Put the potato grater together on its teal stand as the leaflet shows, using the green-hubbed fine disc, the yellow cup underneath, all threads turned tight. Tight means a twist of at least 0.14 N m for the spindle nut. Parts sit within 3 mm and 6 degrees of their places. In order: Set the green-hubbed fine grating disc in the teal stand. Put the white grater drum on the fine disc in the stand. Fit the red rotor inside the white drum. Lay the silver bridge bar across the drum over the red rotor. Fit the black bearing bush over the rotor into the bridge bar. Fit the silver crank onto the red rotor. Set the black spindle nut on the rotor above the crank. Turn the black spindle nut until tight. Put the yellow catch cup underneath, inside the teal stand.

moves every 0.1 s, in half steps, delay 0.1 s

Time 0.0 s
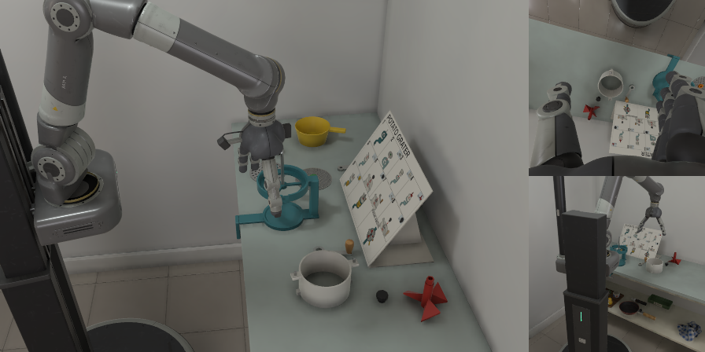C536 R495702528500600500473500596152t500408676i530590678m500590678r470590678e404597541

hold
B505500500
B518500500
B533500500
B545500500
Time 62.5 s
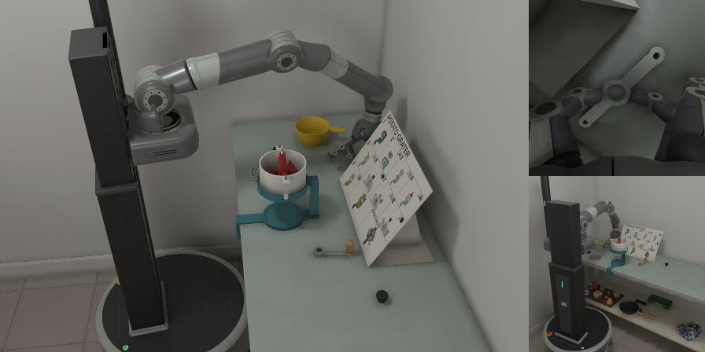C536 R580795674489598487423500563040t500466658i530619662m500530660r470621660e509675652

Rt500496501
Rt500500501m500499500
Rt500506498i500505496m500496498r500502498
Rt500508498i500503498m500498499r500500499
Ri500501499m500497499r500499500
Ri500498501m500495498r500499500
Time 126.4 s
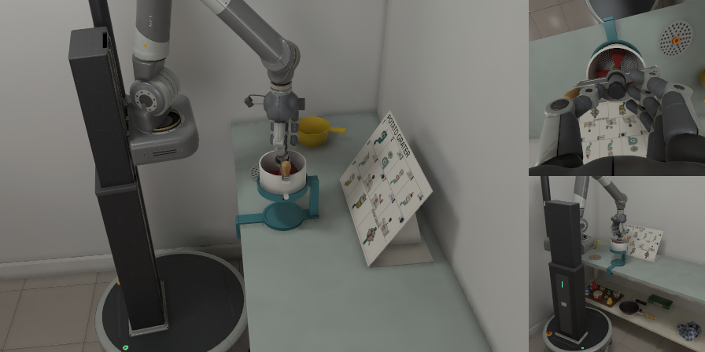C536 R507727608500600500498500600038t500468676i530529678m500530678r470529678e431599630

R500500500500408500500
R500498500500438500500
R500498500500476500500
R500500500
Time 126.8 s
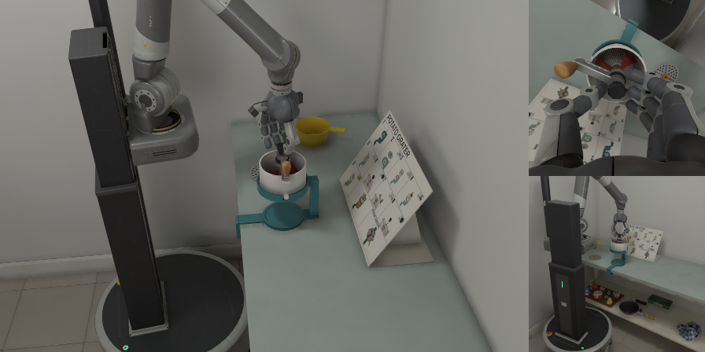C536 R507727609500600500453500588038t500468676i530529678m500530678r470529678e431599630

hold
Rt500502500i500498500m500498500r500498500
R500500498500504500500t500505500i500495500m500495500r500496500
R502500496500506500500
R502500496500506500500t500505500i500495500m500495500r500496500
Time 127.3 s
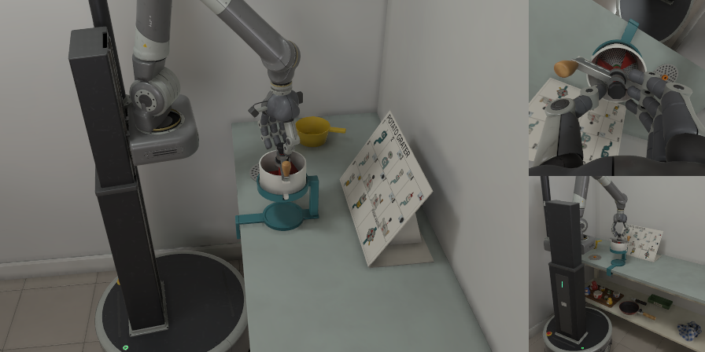C536 R507727608500600500454500589033t500471676i530526678m500527678r470527678e431599630

R500500498500508500500t500505500i500495500m500499500r500496500
R500500500500512500500t500505500r500496500
R500500500500518500500t500502499i500499499m500497499r500499500
R500500500500544500500t500514495i500494498m500490497r500495498
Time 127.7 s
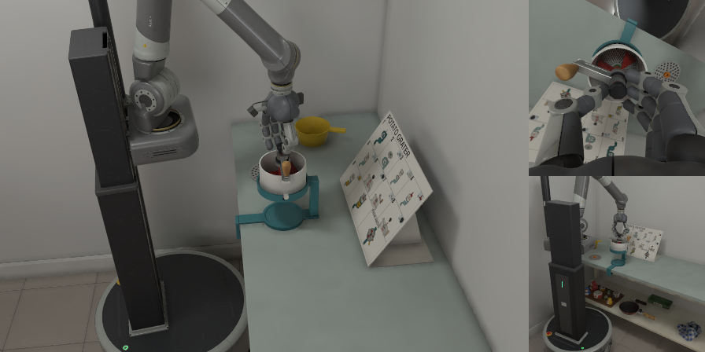C536 R507727608500600500462500592029t500475676i530521678m500527679r470522678e431599630

R498500500500576500500t500524489i500489496m500484495r500490496
R498500500500592500500t500525489i500489496m500483495r500489496
R498500502500596500500t500523490i500491497m500481494r500491497
R498498506500596500500t500519492i500497499m500481495r500497500
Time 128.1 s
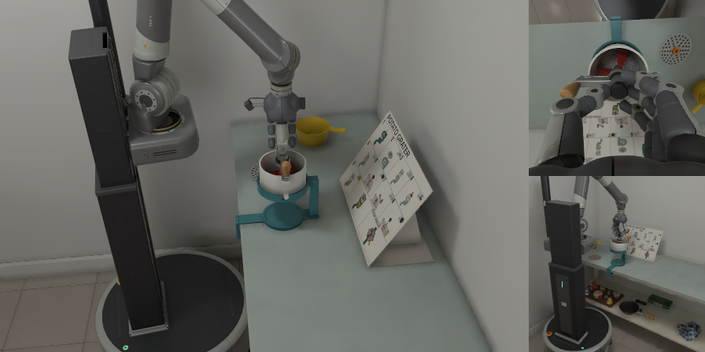C536 R507728607500600501519499598026t500479674i530511674m500528678r470513674e431599630

R500498506498596500500t500517494i500500501m500482495r500500501
R502498506498596500500t500514495i500503502m500485496r500503502
R502498506500596500500t500512496i500504502m500486497r500503502
R502500506500596500500t500510496i500504501m500488497r500504501
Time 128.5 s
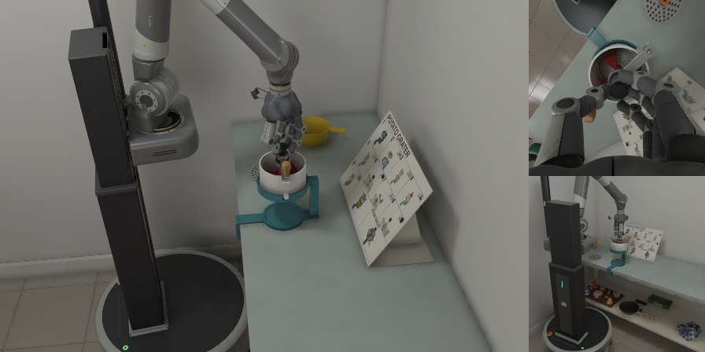C536 R506727608500600500581500559026t500478675i530511675m500527678r470512675e430599630

R502500506500594500500t500509497i500504501m500489498r500504501
R504500504500594500500t500507498i500504501m500491498r500504501
R504500504500596500500m500489498
R504500504500596500500t500508497m500489497
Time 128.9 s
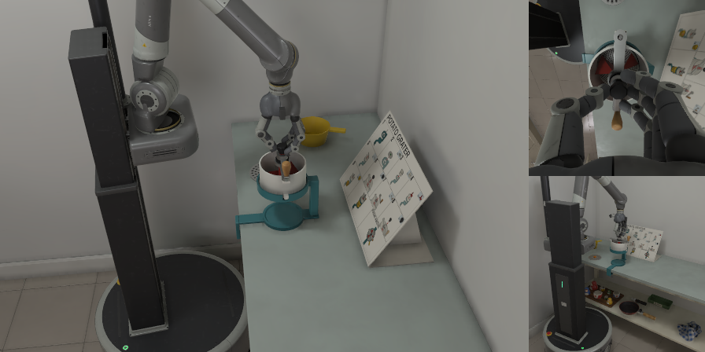C536 R506727608500600500599500489027t500477676i530515676m500527679r470517676e430599631

R504500504500596500500m500490497
R504500502500596500500
R504500502500596500500
R504500502500596500500t500510496i500499500m500490497
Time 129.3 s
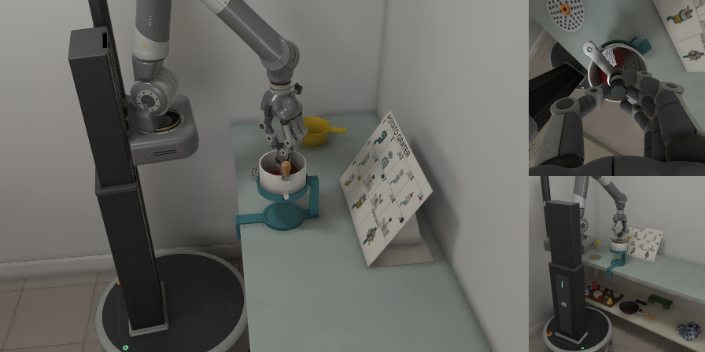C536 R506727609500600500566500425027t500476676i530516676m500526679r470518677e431599631

R504500500500596498500t500511496m500489497r500499500
R506500500500596498500t500512496i500498500m500488497r500498500
R506500498500596500500
R504500498500596500500
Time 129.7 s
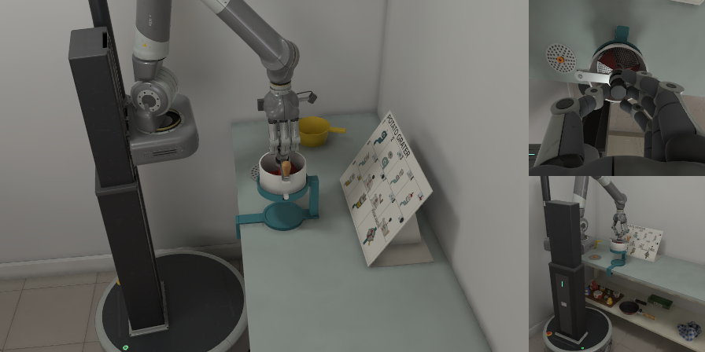C536 R507727609500600500497500400026t500477675i530515676m500527679r470517677e431599631

R504500498500596500500t500510497r500500499
R504500496500596500500t500509497i500501500m500490497r500501500
R504500496500596500500t500508497r500502500
R502500496500594500500
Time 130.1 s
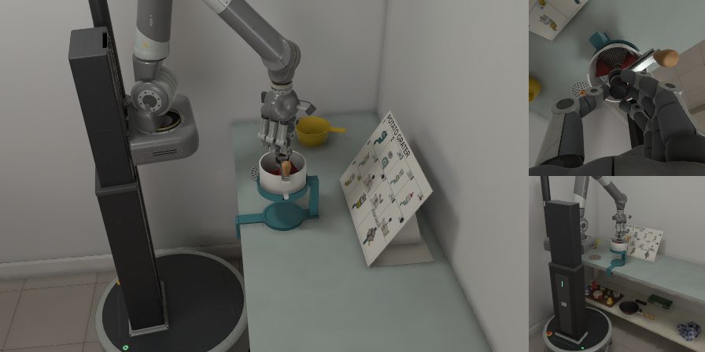C536 R507727609500600500430500429027t500477675i530515676m500527679r470516676e432599631

R502500496500594500500i500501500m500489497
R502500496500596500500
R500500496498596500500t500510497i500499500m500488497r500499500
R500500498498584500500
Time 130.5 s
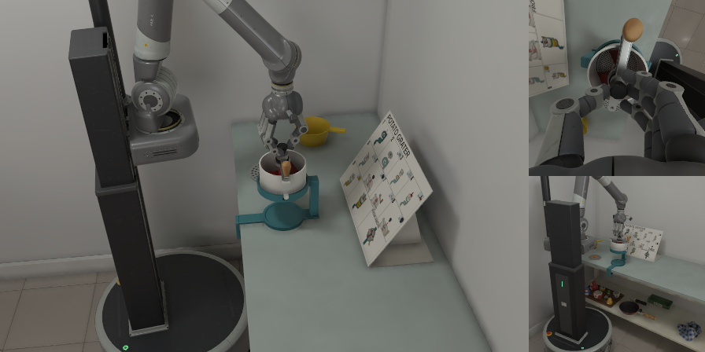C536 R508728609500600500400500495027t500477675i530516676m500527679r470518676e432599632

R500500498500546500500m500487497
hold
Rt500508497m500489497
Ri500501500r500501500
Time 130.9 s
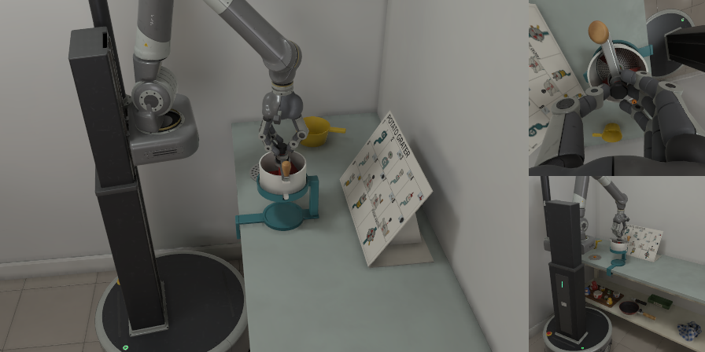C536 R508727608500600500403500524027t500477675i530514676m500527679r470517676e432599632

R498500500t500505498m500493498
R496500500500498500500t500501500i500501500m500498500r500501500
R496500500500492500500t500499500m500501500
R496500500500486500500t500498500i500502500m500503500r500502500
R498502500500472500500t500497500i500504500m500504500r500504500
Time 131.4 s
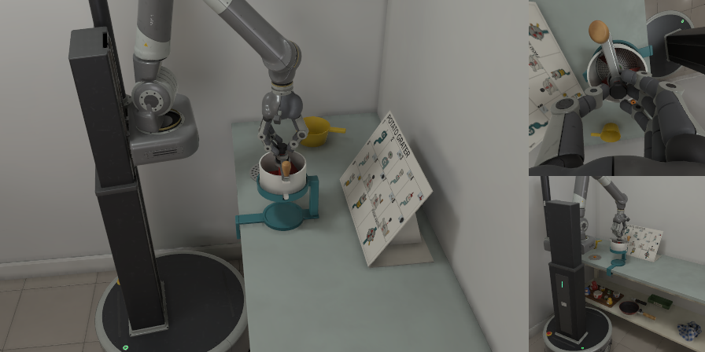C536 R507727608500600500402500520029t500475676i530515676m500528679r470517676e432599632

R498502500500440500500t500496500i500508501m500506500r500507501
R500500502500414500500t500494499i500510501m500502499r500508501
R500498502500406500500t500494499i500509501m500499499r500507501
R500498500500404500500t500497500i500506501m500497499r500505501
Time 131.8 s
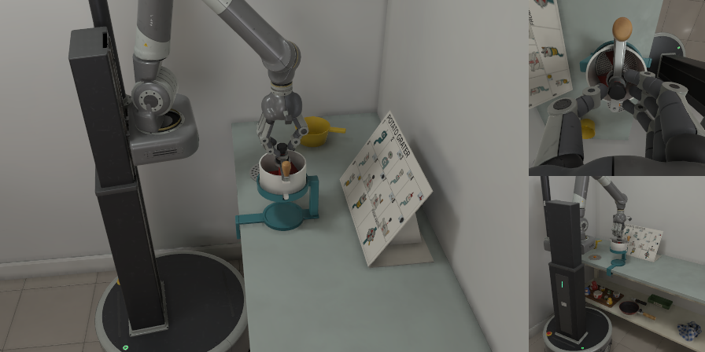C536 R507728609499600500405499470038t500470676i530524677m500532679r470525677e432599631

R500500498500404500500i500504501
R500500500500404500500
R500500500502404500500t500501500m500499500r500501500
R500500500502404500500
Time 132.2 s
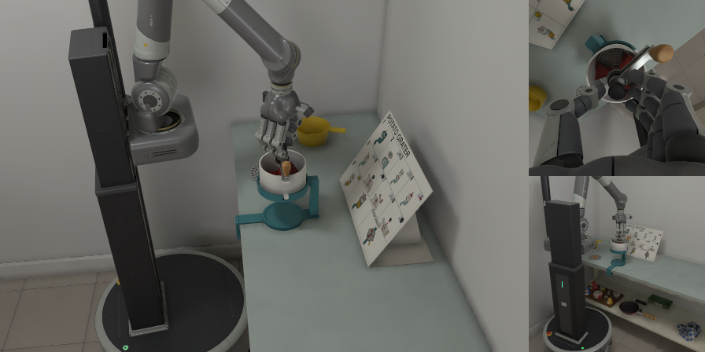C536 R507728609500600500451499413039t500468676i530528678m500530678r470528678e432599631

R500500500500404500500
R500500500500404500500
R500500500500404500500
R500500500500404500500
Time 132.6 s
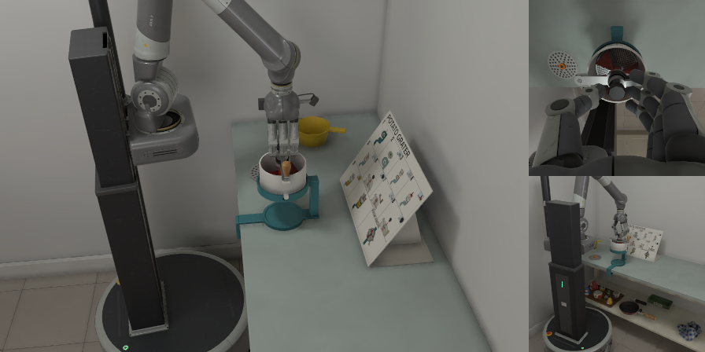C536 R507728609500600500523500403038t500469676i530529678m500529678r470529678e431599631

R500500500500404500500
R500500500500404500500
R500500500500404500500
R500498500500404500500
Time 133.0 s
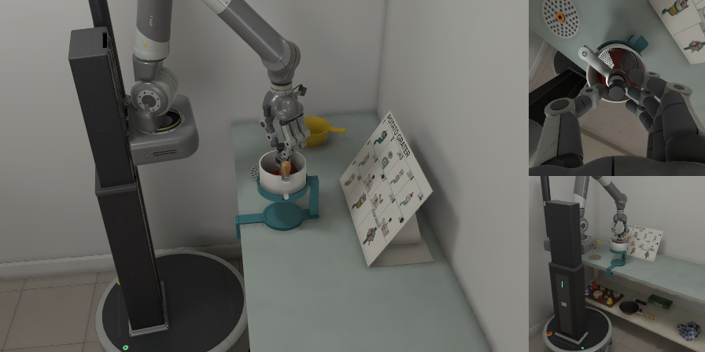C536 R507728608500600500583500444038t500469676i530529678m500529678r470529678e431599631

R500498500500404500500
R500500500500404500500
R500500500500404500500
R500500500500404500500
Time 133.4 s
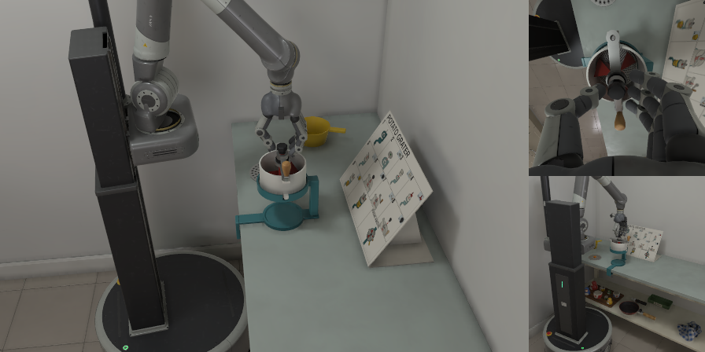C536 R507728609500600500599500515038t500469676i530529678m500529678r470529678e431599631

R500500500500404500500
R500500500500406502500
R500500500500404502500
R502500500500404500500
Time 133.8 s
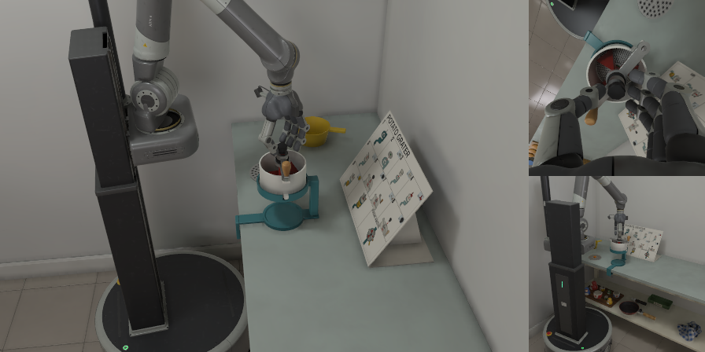C536 R507728609500600500562500578038t500469676i530529678m500529678r470529678e431599631

R500500500500404500500
R500500498500404500500
R500500500500404500500
R500500500500404500500
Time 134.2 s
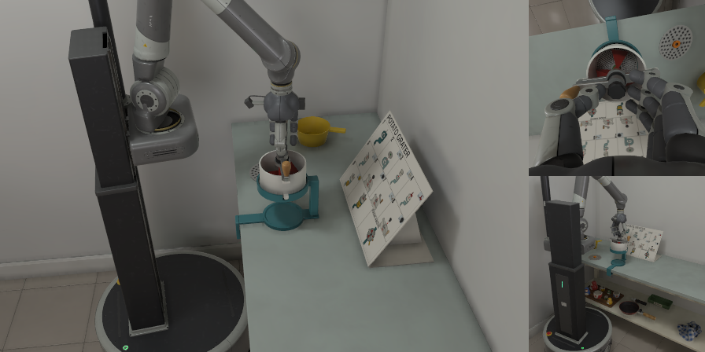C536 R507728608500600500492500600038t500469676i530529678m500529678r470529678e431599630

R500500500500430500500
R500500500500470500500
hold
hold
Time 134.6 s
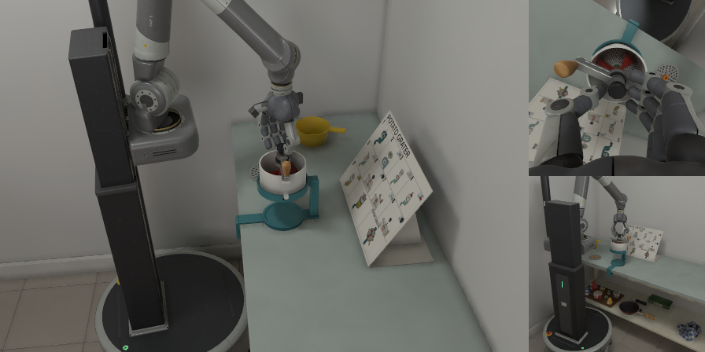C536 R507728608500600500453500588038t500469676i530529678m500529678r470529678e431599630

R502500496500504500500t500505500i500495500m500495500r500496500
R504500492500506500500t500512500i500488500m500488500r500489500
R502500494500508500500m500488500r500489500
R500500496500508500500t500501499i500500499m500498499r500501500
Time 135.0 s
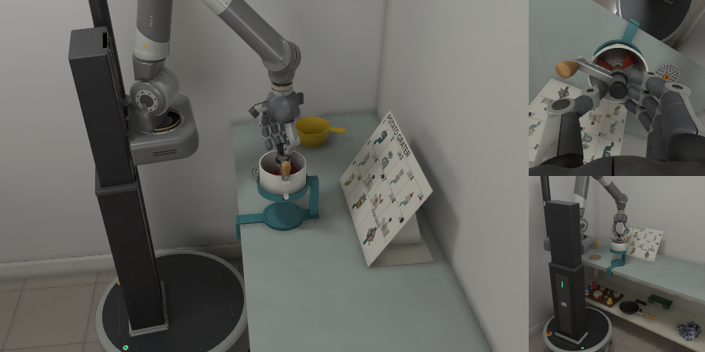C536 R507728608500600500455500590030t500475676i530522678m500527679r470523678e432599630

R502500496500512500500t500508495i500499497m500493496r500500498
R502502496500522500500t500520490i500494496m500486494r500494496
R498502496500552500500t500526487i500488495m500481493r500488495
R496500498500582500500t500523489i500491497m500480493
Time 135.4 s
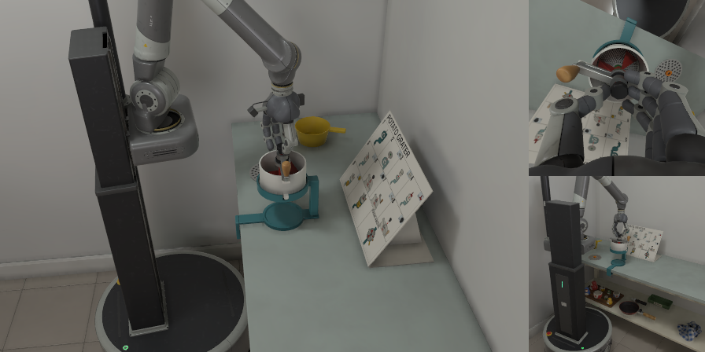C536 R507728607500600500470499595026t500480673i530517675m500529678r470518675e432599630

R496498502498594500500t500524489i500491498m500475492r500491498
R496498504498596500500m500473492
R496498506500596500500
R498498506500596500500t500524489i500497500m500472492r500497500
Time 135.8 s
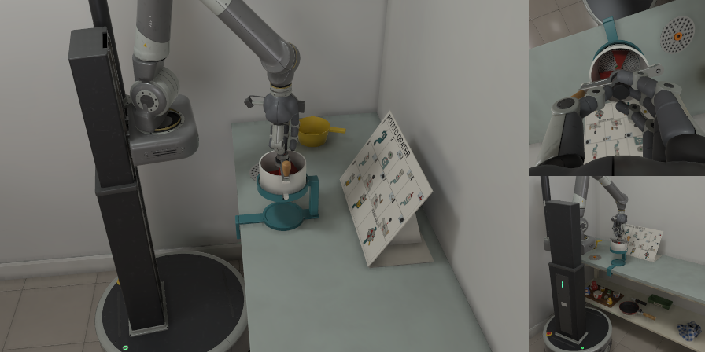C536 R506728607500600500540500592025t500482673i530507673m500530678r470508673e431599630

R500498506498596500500
R500498508498594500500m500471492
R502498508500592500500
R502500508500592500500
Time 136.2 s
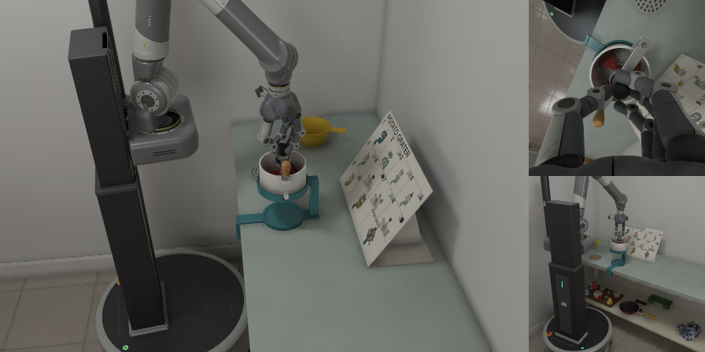C536 R505728608500600500591500541025t500481674i530505673m500530679r470506673e430599631

R504500506498592500500
R504500506500592502500
R506500506500592502500
R506500504500592500500
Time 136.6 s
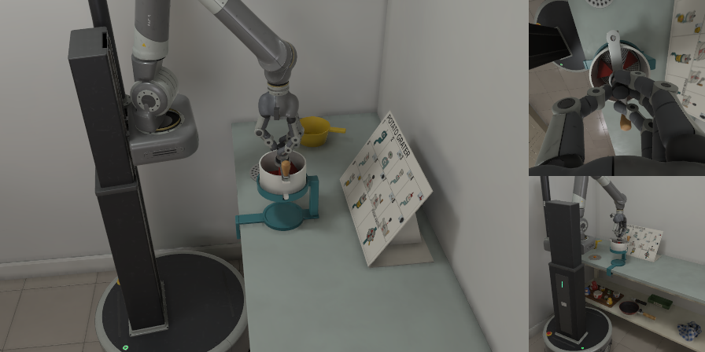C536 R505728609500600500596500471025t500481674i530505673m500530679r470506673e430599631

R508500504500592500500
R508500502500592502500
R508500500500592502500
R508500500500578500500
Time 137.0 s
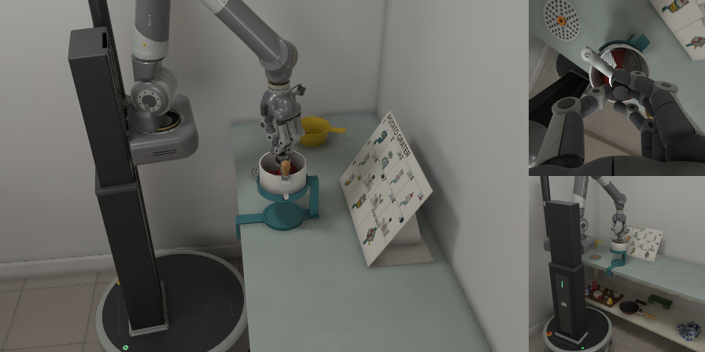C536 R506728610500600500554500416025t500481674i530505673m500530679r470506673e430599631

R506500498500560500500
R506500498502550500500t500523490m500471491
R506500498502546500500
R506500496500546500500
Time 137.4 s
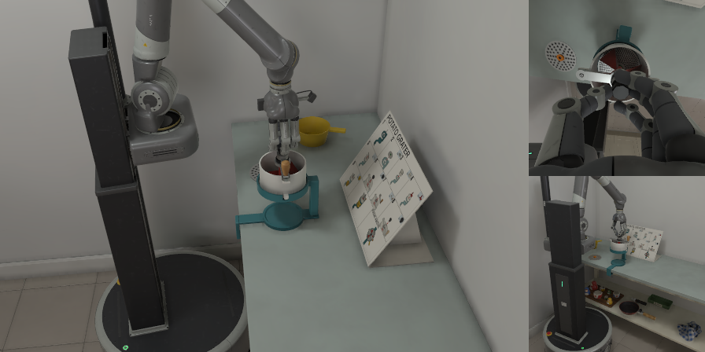C536 R506728610500600500510500400025t500481674i530505673m500530679r470506673e431599632

R506500496500546500500
R504500496502546500500t500522490i500501500m500472491r500501500
R504500496502546498500t500521491
R504500496500548500500
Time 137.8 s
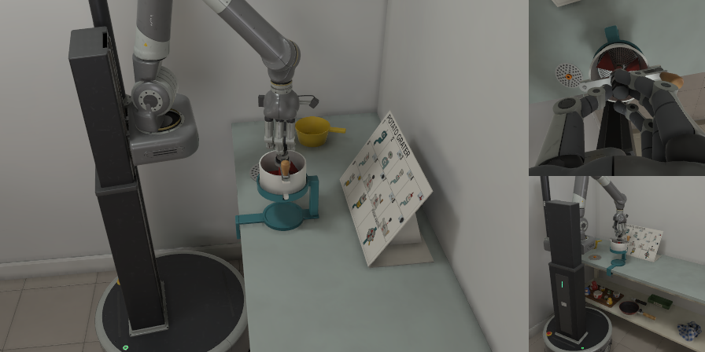C536 R507728610500600500474500403025t500481674i530505673m500530680r470506673e431599632

R504500496500548500500t500520491m500473491
R504500496500546500500r500501501
R502500496500546500500
R502500496500548500500
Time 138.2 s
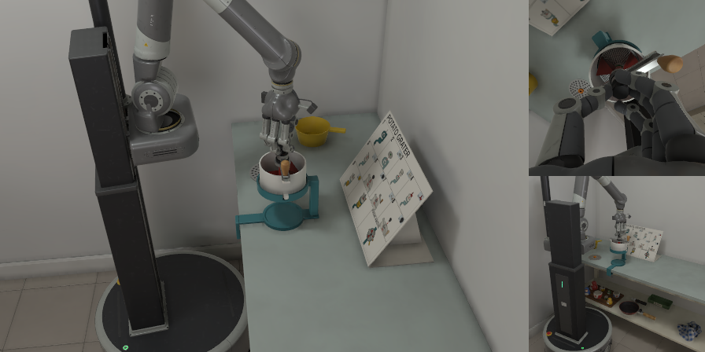C536 R508728610499600499442499418025t500481674i530506673m500530680r470507673e432599632

R502500496502548498500
R500500500500500500500
hold
Rm500471491r500499500
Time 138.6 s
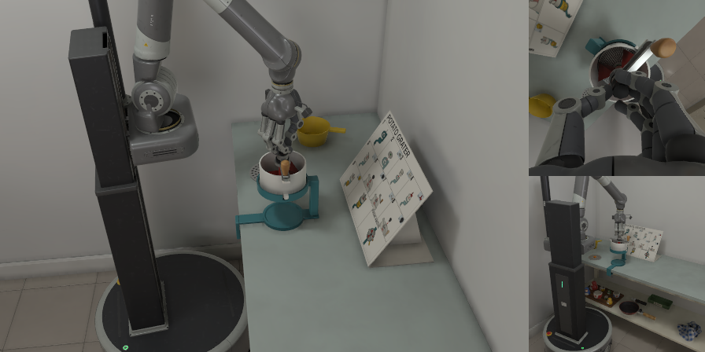C536 R508728610499600499431499427025t500482674i530506673m500530680r470507674e432599632

hold
hold
R502500496500502500500
R502500494502518498500t500519492i500500501
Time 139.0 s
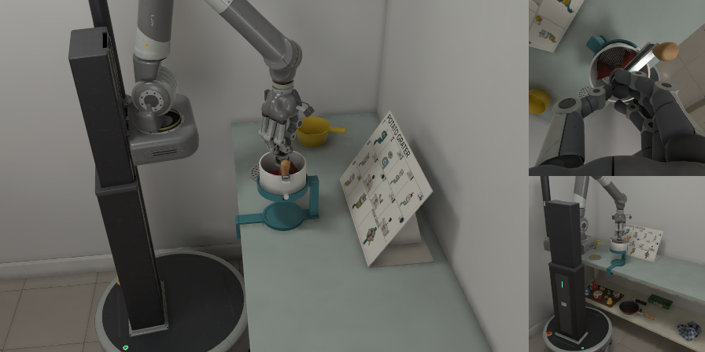C536 R508728610499600499430499428025t500482674i530506673m500530680r470506674e432599632

R502500492502536496500
R502500490500544498500t500518493
R504500490500544500500m500472491r500501500
R498500502500482500500
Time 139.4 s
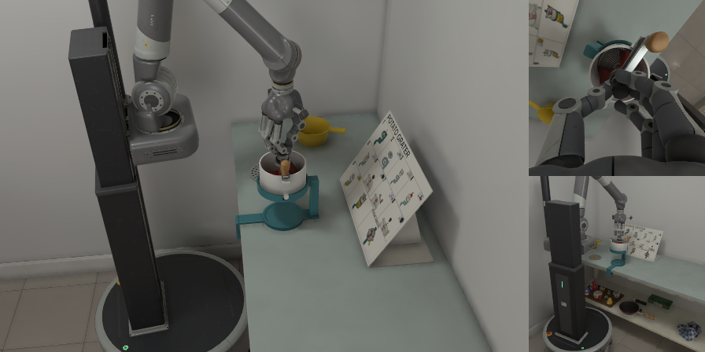C536 R508728609500600500413500452025t500481675i530506674m500530680r470506674e432599632

hold
hold
hold
hold
Rt500509496m500485496
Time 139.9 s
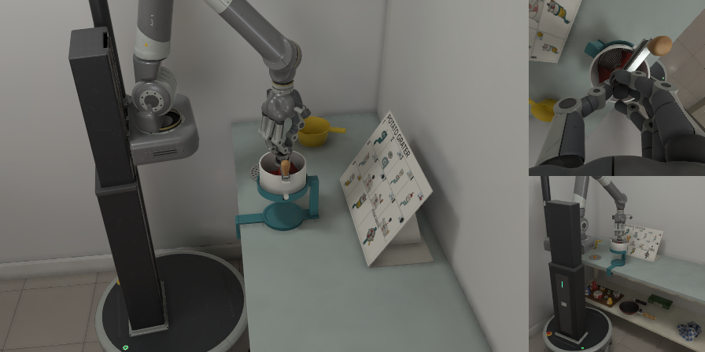C536 R508727609500600500421500439027t500481675i530506674m500531680r470507674e432599632

Rt500501500m500499500
Rt500498500i500502500m500501500r500502500
Rt500497500i500503500m500503500r500503500
Rt500497499i500505500m500503499r500505500
Rt500492500i500514502m500506499r500512502
Rt500486500i500522503m500508498r500520503
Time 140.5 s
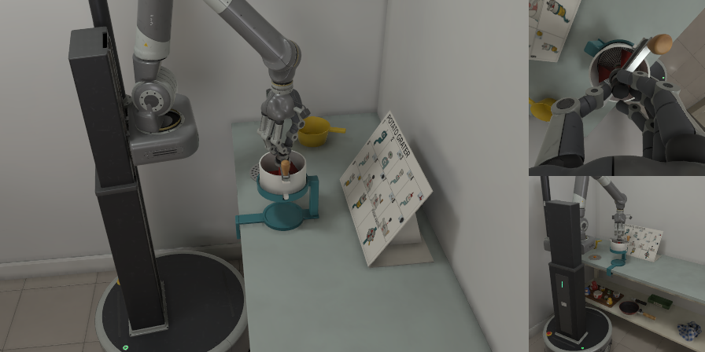C536 R508728610500600500421500438034t500477675i530511674m500534680r470513674e432599632

Rt500488501i500520504m500504499r500519504
Ri500514502m500498499r500514502
Ri500507501m500495499r500507501
R500492500m500495500
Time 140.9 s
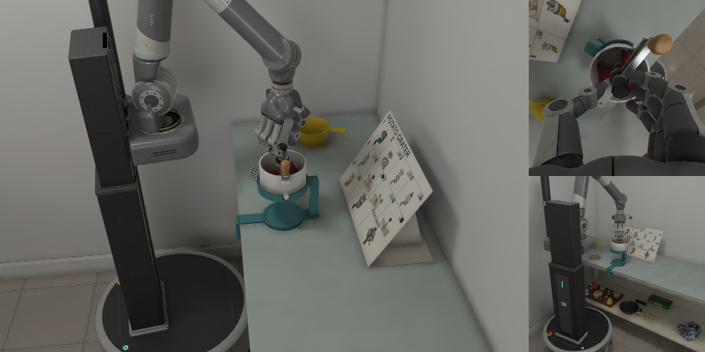C536 R508728610500600500421500438047t500466676i530531677m500536678r470532677e432599632

R500480500r500502501
R500474500t500499500i500501501m500499500
R500474500
R500482500
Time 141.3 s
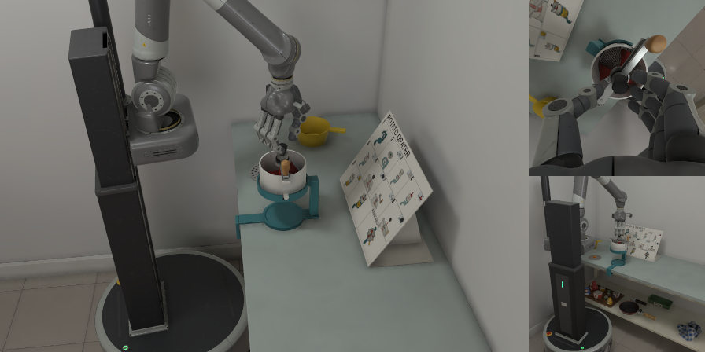C536 R508723610500600500421500438045t500465676i530533678m500534678r470534678e428599632

R502492500
R502498500
hold
hold
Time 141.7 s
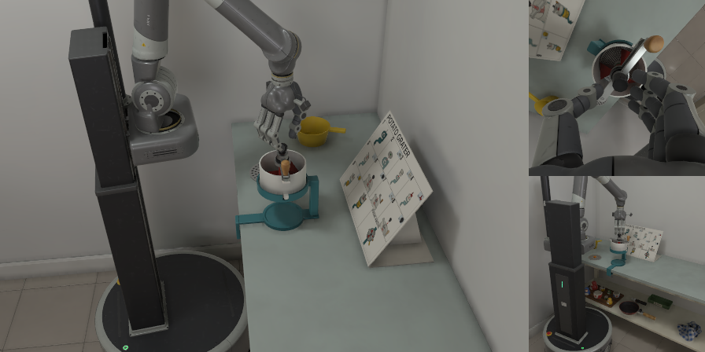C536 R508722610500600500421500438046t500465676i530533678m500534678r470534678e428599632

Rt500499500i500501500r500501500
Rt500491503i500513502m500508502r500513502
Rt500473506i500539503m500526505r500537503
Rt500455504i500574489m500544503r500573489
Rt500451498i500568483m500546498r500568483
Rt500466495i500546482m500533495r500547482
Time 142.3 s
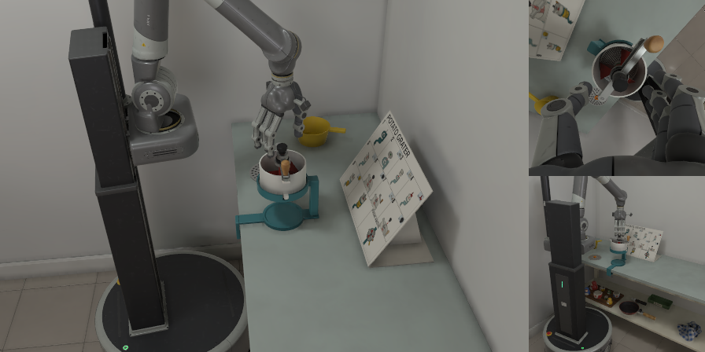C536 R508722610500600500421500438124t500426682i530598674m500574682r470597674e428599632

Rt500481494i500521488r500521488
Ri500513491r500511492
Ri500509493r500510492
R500496500t500502499m500497500
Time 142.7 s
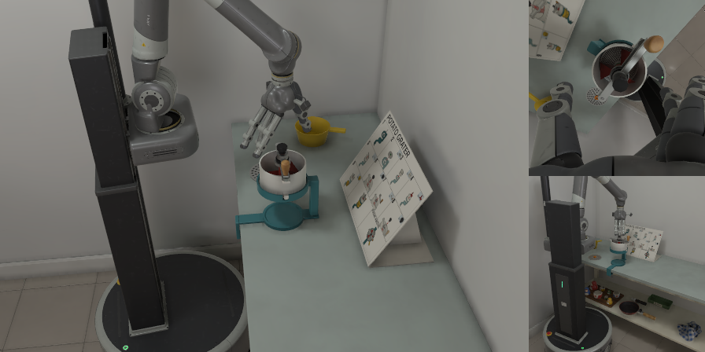C536 R508722610500600500421500438152t500409677i530622660m500590678r470620660e428599632

R500486500t500510500m500489500
R502478506t500511500m500489500r500501499
R511474524502498500500t500510499m500490499
R521476543502494502500t500508499m500490499
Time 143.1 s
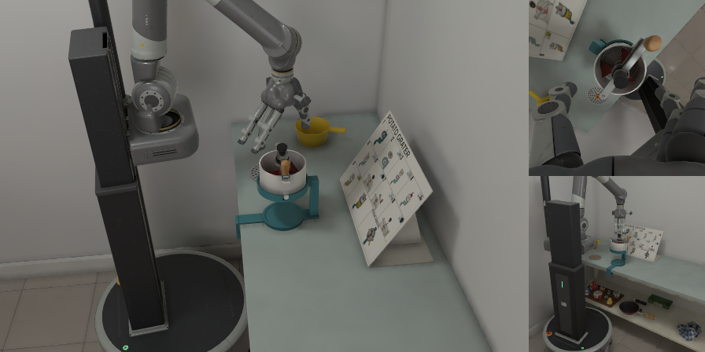C536 R509717612500600500422501438135t500420677i530625657m500578679r470624657e426598632

R534488567500492502500t500507499m500489499
R544504587502488502500t500506500m500488500
R551516597504486504500t500506500m500488500
R550524595506486506500t500507500m500487501
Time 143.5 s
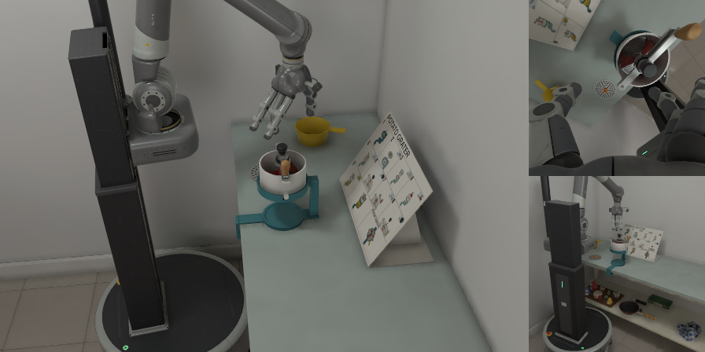C536 R518717630498600501427499431114t500427676i530625657m500564678r470624657e434599635

R548532593510486508500t500508499m500488500
R548536589512486510500t500508499m500488500
R550540587512484512500t500509500m500489497
R548544585512484512500t500509500m500488491
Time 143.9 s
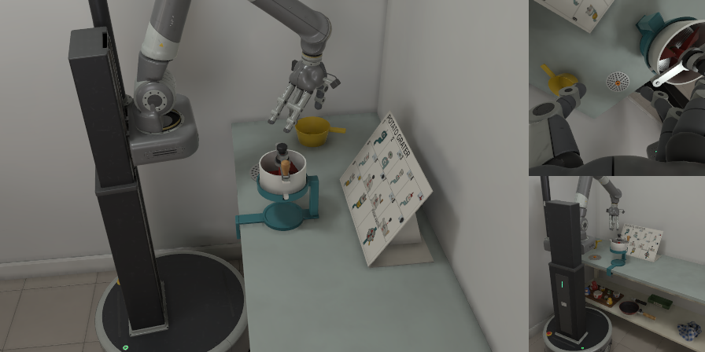C536 R529725650489599508436499423090t500436676i530625657m500549678r470624657e452605639

R546548583514484512500t500510500m500488486
R546548581514486514500t500510500m500488485
R548550579512486514500t500510500m500489490
R548554579510484514500t500511495m500496495
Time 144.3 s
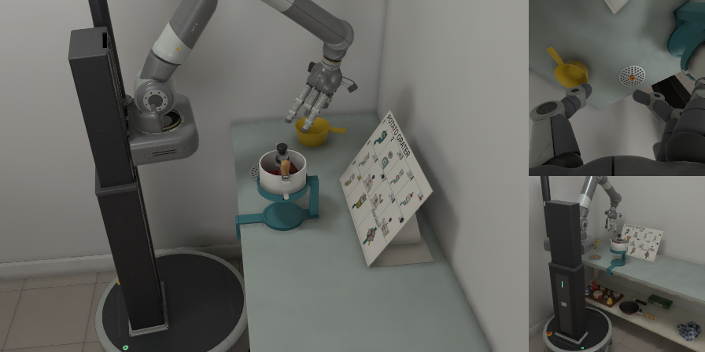C536 R539735669477596515445499416064t500446676i530625657m500533661r470624657e472617645

R546556579510484514500t500512490m500497499
R546558579510484514500t500512486m500498500
R546558579508486512500t500512486
R546560579508486510500t500509493
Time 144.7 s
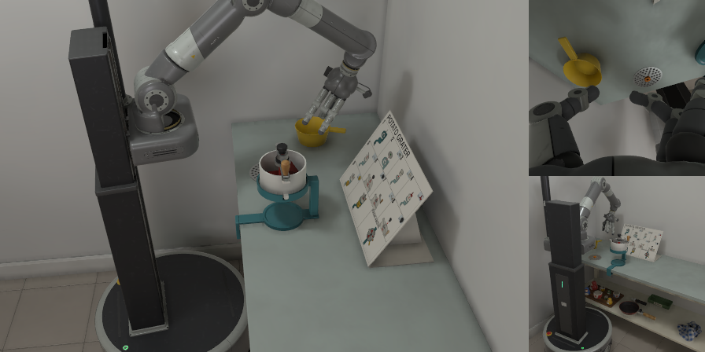C536 R549748687464592517456499410045t500462663i530625657m500530660r470624657e491636652

R546560581506484508500t500503502i500497503m500491497r500497503
R546562579504484506500t500495504i500500499m500499500r500501500
R542560575502486502500t500499497m500501500
R536556565502488500500t500502495i500501499r500501499
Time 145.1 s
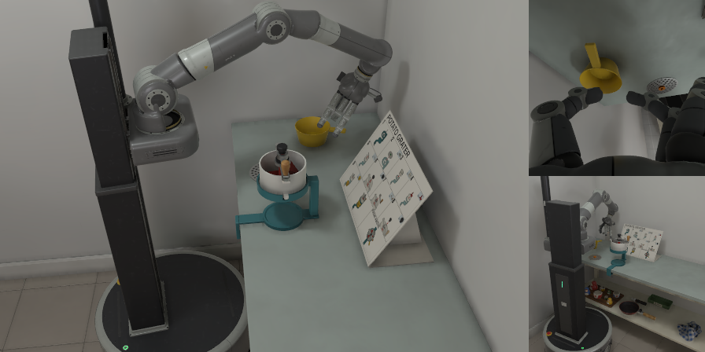C536 R558761705456589514468499405040t500463662i530622660m500527660r470625657e503663663

R529550549502490500500t500504496
R523544535502494498500
R515532520502498498500t500502500r500502498
R506522506
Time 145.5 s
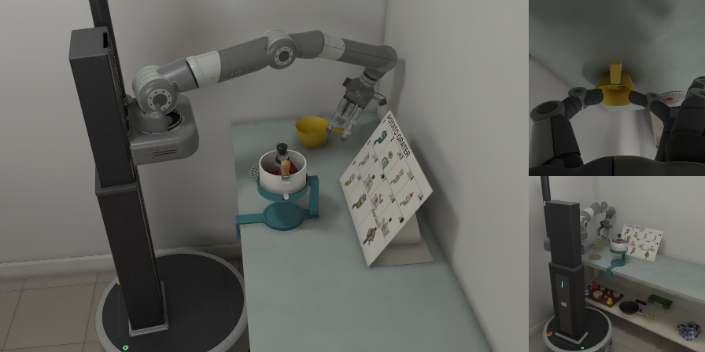C536 R563771713455589512473500404039t500467658i530623659m500529660r470622659e506683669

R502512500r500503497
R502504498t500501500
hold
hold
